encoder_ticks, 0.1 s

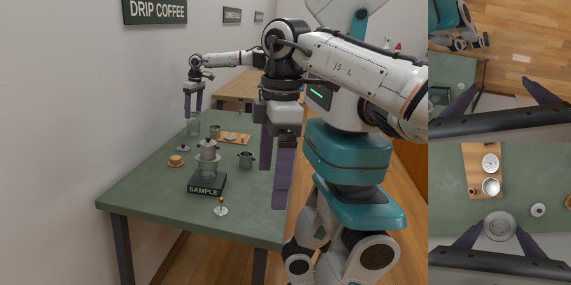R joints 98 58 -107 53 -82 81 -156, 541 -555 128, 7 -3 -100, 50 87 0, 90. L joints 132 75 -106 120 111 -106 46, 339 345 278, 0 0 -100, 0 100 0, 128. Torso joints 384. Base. Camera 460 822 564, -2 -92 -40, -100 1 2
3168,2711,835,2654,1111,2970,273,90,3545,2906,840,3408,3312,842,2566,128,384,0,0,2048

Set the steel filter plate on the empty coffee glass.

3149,2708,833,2645,1110,2952,285,80,3545,2906,840,3408,3312,842,2567,128,384,0,0,2048
